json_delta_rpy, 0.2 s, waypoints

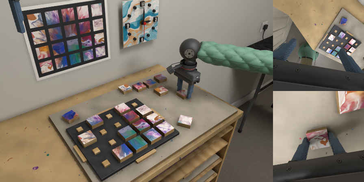R 644 -667 34, 0 0 -100, 94 -34 0, 50. L 872 -68 430, 0 0 -100, 0 -100 0, 110. Camera 334 146 611, 48 -68 -56, -81 -58 1

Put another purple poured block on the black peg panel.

{"right": {"position": {"x": -0.4, "y": -0.1, "z": -0.8}, "rotation": {"roll": 0.0, "pitch": 0.0, "yaw": -0.1}, "grip": 0.36}, "left": {"position": {"x": -0.4, "y": 0.6, "z": 0.3}}}
